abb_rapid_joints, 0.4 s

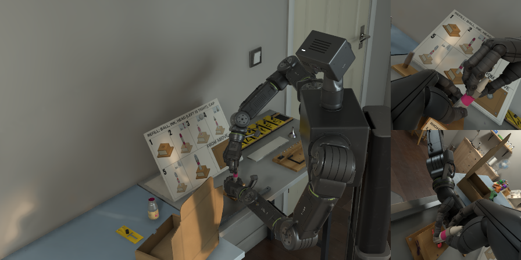R joints 85 85 -120 119 107 -33 -59, 356 -286 108, 2 -1 -100, 31 95 0, 10, tips 13 28 104, 19 53 106, 5 50 104, -8 35 48, -18 34 43. L joints 13 -4 -65 73 -45 -5 137, 360 -277 68, -11 -97 -23, -99 11 -1, 12, tips 13 -24 105, 19 -49 105, 6 -49 105, -8 -36 47, -19 -36 42. Torso joints 854. Base. Camera 313 1411 1245, 10 -87 -49, -100 -8 -6
T_ROB_R: MoveAbsJ [85.5,84.9,-119.6,118.6,107.1,-33.2,-59.3], vmax, fine, tool0;
T_ROB_R: g_MoveTo 10.4;
T_ROB_R: Set_thumb [12.8,28.2,104.0];
T_ROB_R: Set_index [19.5,52.5,105.6];
T_ROB_R: Set_middle [4.9,49.9,104.3];
T_ROB_R: Set_ring [-8.2,34.7,48.2];
T_ROB_R: Set_little [-18.0,34.1,43.2];
T_ROB_L: MoveAbsJ [12.9,-4.4,-64.8,73.3,-44.5,-5.4,136.8], vmax, fine, tool0;
T_ROB_L: g_MoveTo 11.9;
T_ROB_L: Set_thumb [12.7,-24.4,105.2];
T_ROB_L: Set_index [19.3,-48.6,105.5];
T_ROB_L: Set_middle [6.4,-49.0,105.3];
T_ROB_L: Set_ring [-8.3,-36.2,46.8];
T_ROB_L: Set_little [-18.7,-35.5,42.5];
Set_torso [854.4];
Set_base [0.0,0.0,0.0];

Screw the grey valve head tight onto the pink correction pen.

T_ROB_R: MoveAbsJ [83.7,68.0,-113.7,103.7,119.8,-68.2,-110.7], vmax, fine, tool0;
T_ROB_R: g_MoveTo 0.0;
T_ROB_R: Set_thumb [14.6,49.0,95.5];
T_ROB_R: Set_index [17.7,38.5,100.4];
T_ROB_R: Set_middle [4.7,41.9,100.9];
T_ROB_R: Set_ring [-8.2,35.3,47.6];
T_ROB_R: Set_little [-18.0,35.1,43.2];
T_ROB_L: MoveAbsJ [12.9,-4.2,-64.9,73.4,-44.4,-5.4,136.8], vmax, fine, tool0;
T_ROB_L: g_MoveTo 0.0;
T_ROB_L: Set_thumb [14.7,-47.1,97.0];
T_ROB_L: Set_index [18.2,-39.5,101.9];
T_ROB_L: Set_middle [4.9,-39.0,100.5];
T_ROB_L: Set_ring [-8.4,-36.4,46.8];
T_ROB_L: Set_little [-18.4,-35.6,42.4];
